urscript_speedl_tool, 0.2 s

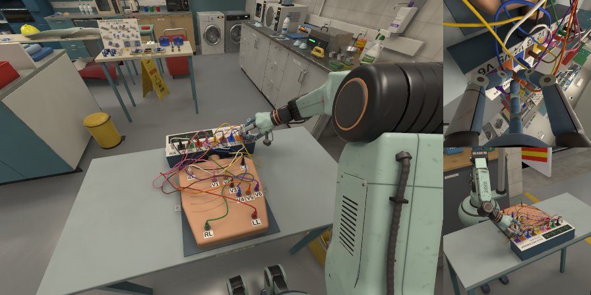R 90 465 546, -71 65 26, -57 -75 33, 10, tips 0 -18 147, 11 1 145, -10 1 145. Base. Head -13 46. Camera 587, 0 72 70, 100 0 0

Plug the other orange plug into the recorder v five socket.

speedl(in_tool([-0.007, 0.002, 0.017, 0.00, 0.00, 0.00]), a=5)
rq_move(255)
set_thumb([0.000, 0.000, 0.000])
set_index([0.000, 0.000, 0.000])
set_middle([0.000, 0.000, 0.000])
set_base([0.000, 0.000, 0.00])
set_head([0.00, 0.00])
